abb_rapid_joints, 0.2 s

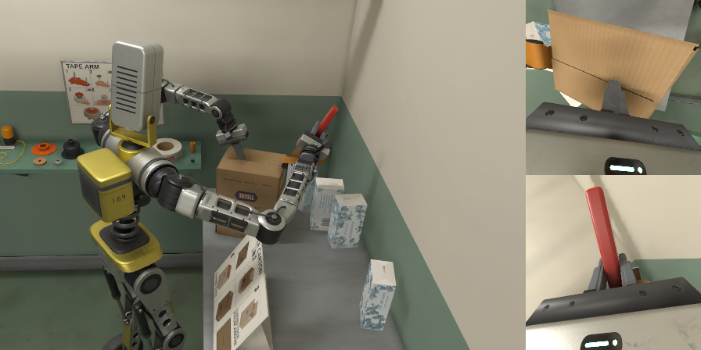R joints 67 53 -61 87 72 8 30, 660 -226 513, 83 48 30, 56 -71 -43, 22. L joints 99 24 -91 99 88 -70 -64, 474 -12 341, 26 -32 -91, -58 71 -41, 0. Torso joints 481. Base. Camera -600 -1293 1400, 56 61 -56, 76 -65 7
T_ROB_R: MoveAbsJ [67.4,53.2,-61.4,87.2,72.5,8.3,30.2], vmax, fine, tool0;
T_ROB_R: g_MoveTo 21.8;
T_ROB_L: MoveAbsJ [99.1,24.3,-90.6,99.2,88.2,-69.6,-64.1], vmax, fine, tool0;
T_ROB_L: g_MoveTo 0.0;
Set_torso [481.1];
Set_base [0.0,0.0,0.0];

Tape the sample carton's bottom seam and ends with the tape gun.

T_ROB_R: MoveAbsJ [60.5,50.7,-51.0,92.8,77.5,3.5,11.9], vmax, fine, tool0;
T_ROB_R: g_MoveTo 0.0;
T_ROB_L: MoveAbsJ [98.5,24.0,-91.1,98.6,87.9,-69.2,-64.4], vmax, fine, tool0;
Set_base [-0.1,0.1,0.0];
